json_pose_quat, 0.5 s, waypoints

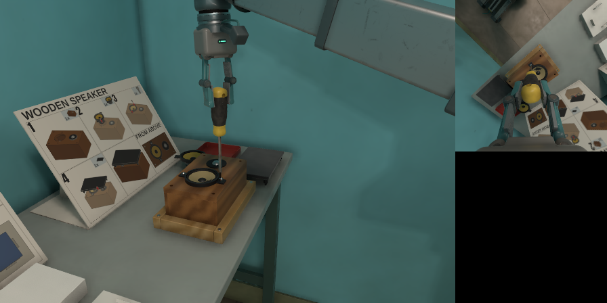R 704 -330 295, -6 5 -100, 61 79 0, 32. Base. Camera 438 286 466, 34 -85 -40, -93 -37 -1
{"arm": {"position": [0.704, -0.330, 0.295], "rotation": [0.036, -0.323, -0.946, -0.013], "gripper": 0.032}, "base": [0.000, 0.000, 0.000]}

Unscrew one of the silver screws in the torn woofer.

{"arm": {"position": [0.703, -0.330, 0.313], "rotation": [0.034, -0.478, -0.878, -0.019], "gripper": 0.023}}
